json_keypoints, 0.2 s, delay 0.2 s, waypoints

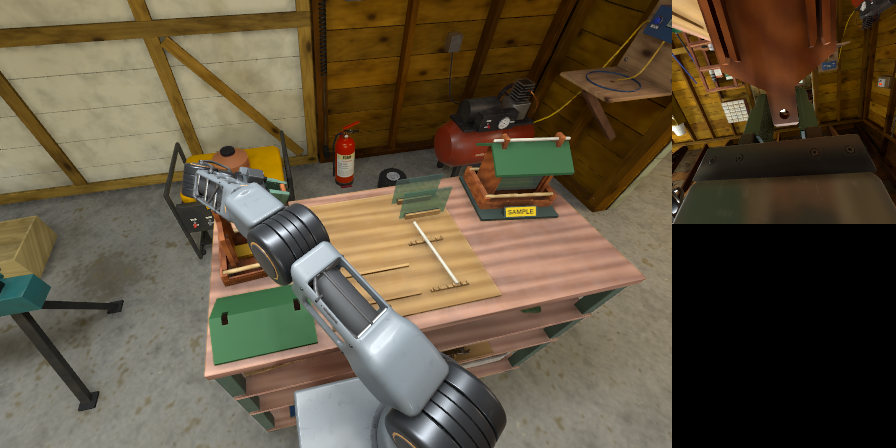R 605 165 1081, 7 -91 -42, 100 7 0, 30. Base. Head -12 48. Camera 17 150 1600, 65 -14 -74, -21 -98 0
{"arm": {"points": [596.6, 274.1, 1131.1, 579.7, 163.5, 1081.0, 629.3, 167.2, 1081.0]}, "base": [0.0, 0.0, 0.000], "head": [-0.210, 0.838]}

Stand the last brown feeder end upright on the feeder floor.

{"arm": {"points": [595.2, 273.0, 1121.3, 594.3, 163.9, 1070.4, 614.2, 165.5, 1070.5]}}
